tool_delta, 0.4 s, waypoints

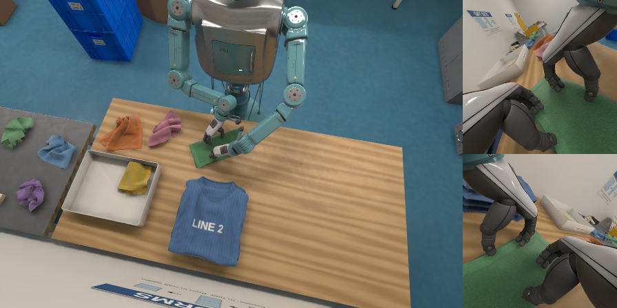R -90 1167 541, 9 99 -14, -84 0 -54, 52, tips 15 13 125, 21 80 125, 4 80 125. L -60 1168 463, -3 99 17, 99 0 16, 51, tips 15 -14 124, 21 -80 125, 4 -81 125. Base. Camera 1982, -1 93 37, 100 1 0

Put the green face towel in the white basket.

R498500510500500500499t500501500i500500500m500501500 L499500509500500500501t500500500i500500500m500500500 B500500500
